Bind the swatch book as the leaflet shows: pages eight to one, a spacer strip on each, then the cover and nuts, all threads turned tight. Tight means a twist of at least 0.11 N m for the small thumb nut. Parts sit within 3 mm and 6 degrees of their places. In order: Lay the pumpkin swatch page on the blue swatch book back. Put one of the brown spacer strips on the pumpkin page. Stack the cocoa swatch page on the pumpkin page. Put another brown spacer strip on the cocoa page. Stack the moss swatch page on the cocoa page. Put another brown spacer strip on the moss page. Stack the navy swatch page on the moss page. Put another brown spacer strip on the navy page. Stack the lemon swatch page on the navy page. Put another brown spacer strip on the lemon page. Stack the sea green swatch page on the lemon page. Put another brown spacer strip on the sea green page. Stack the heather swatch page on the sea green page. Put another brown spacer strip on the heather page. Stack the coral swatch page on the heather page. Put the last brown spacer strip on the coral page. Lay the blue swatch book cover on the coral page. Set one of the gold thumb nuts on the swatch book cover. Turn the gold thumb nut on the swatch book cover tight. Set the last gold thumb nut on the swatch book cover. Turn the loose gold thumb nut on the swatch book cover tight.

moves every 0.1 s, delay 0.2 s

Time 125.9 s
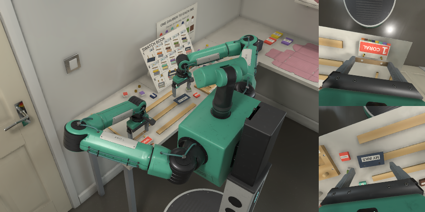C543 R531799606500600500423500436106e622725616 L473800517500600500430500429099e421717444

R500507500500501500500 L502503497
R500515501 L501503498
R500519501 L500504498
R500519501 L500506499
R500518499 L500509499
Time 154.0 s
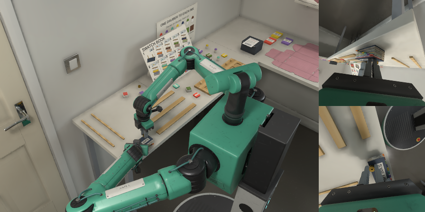C543 R478802522500600500558500419016e539726588 L473802506508561579400500510003e434744380

R501500500500554500500
R501500500500554500500
R501501500500555499500e499498499
R501501500500555499500
R501501500501555500500
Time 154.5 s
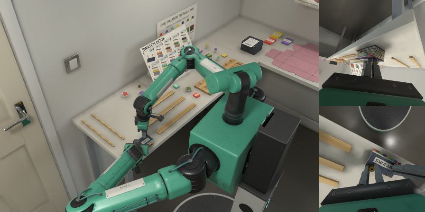C543 R478802522500600500468500405016e539724588 L473802506508561579400500510003e434744380

R501501500501554500500
R501501501500555500500e499496498
R501501501500555500500
R501501501500555499500
R501501501500554499500
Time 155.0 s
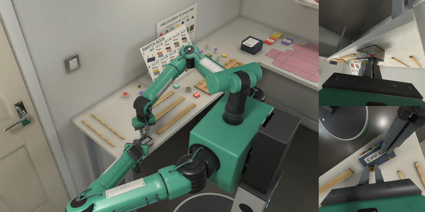C543 R478802522500600500400500491016e538722587 L473802506508561579400500510004e434744380

R501501501500555500500
R501501501500555500500e499494498
R502501501500555500500
R502501501501555499500
R502501500501555499500
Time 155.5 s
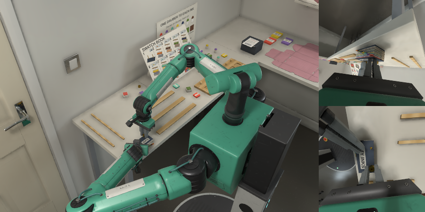C543 R477802522499600500441500581016e538720587 L473802506508561579400500510003e434744380

R502501500500555499500
R502501500500555500500e499495498
R502501500500555500500
R502501500500555499500
R502501500500554499500
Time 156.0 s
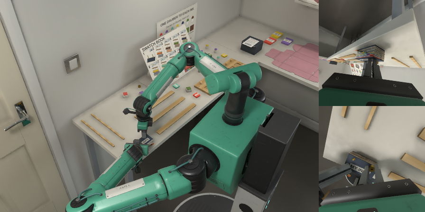C543 R477802522499600500532500595016e538717586 L473802506508561579400500510003e434744380

R502501500500555499500e498492496
R502501500500555499500
R502501500500555499500
R501501500500555499500
R501501500500555499500
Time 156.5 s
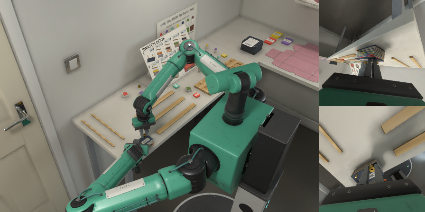C543 R478802522499600500599501511016e537713584 L473802506508561579400500510003e434744380

R501501500500542499500
R501501500500520500500
R501501500500505500500
hold
hold
